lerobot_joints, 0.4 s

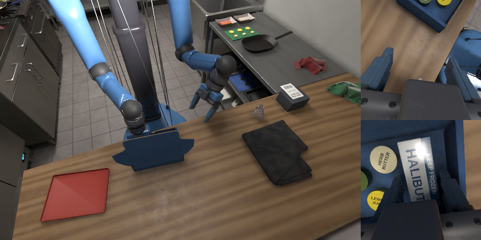R joints -18 5 96 -6 -88 24, 504 -107 823, 25 -4 -97, -12 -99 1, 59. L joints 10 5 112 33 -109 -69, 476 170 932, 16 -49 -86, -95 -30 0, 84. Torso joints 709. Base. Camera 920 -63 1553, -57 18 -80, 34 94 -3
{"right_j1.pos": -17.6, "right_j2.pos": 4.6, "right_j3.pos": 96.5, "right_j4.pos": -6.4, "right_j5.pos": -87.6, "right_j6.pos": 24.0, "right_grip.pos": 63, "left_j1.pos": 9.9, "left_j2.pos": 4.7, "left_j3.pos": 112.0, "left_j4.pos": 32.6, "left_j5.pos": -108.9, "left_j6.pos": -69.4, "left_grip.pos": 90, "t1.pos": 708.7, "forward.pos": 0.0, "left.pos": 0.0, "turn_left.pos": 0.0}

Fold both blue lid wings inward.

{"right_j1.pos": -13.4, "right_j2.pos": 2.6, "right_j3.pos": 110.6, "right_j4.pos": -1.9, "right_j5.pos": -96.0, "right_j6.pos": 11.0, "right_grip.pos": 34, "left_j1.pos": 9.1, "left_j2.pos": 7.8, "left_j3.pos": 109.0, "left_j4.pos": 34.1, "left_j5.pos": -108.8, "left_j6.pos": -69.3, "left_grip.pos": 35, "t1.pos": 708.7, "forward.pos": -0.1, "left.pos": 0.2, "turn_left.pos": 0.0}
